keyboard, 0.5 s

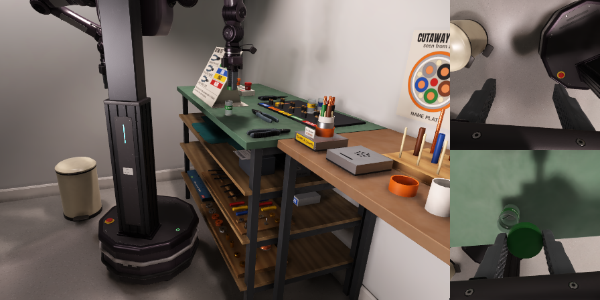R 33 205 1318, 0 100 0, 33 0 -94, 40. L -623 285 1710, 0 100 0, 76 0 -65, 66. Base. Camera 1187, 1 35 94, 100 -2 0

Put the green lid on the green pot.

R> d1 s2 x10 L> r1 s2 B 21 12 0.1
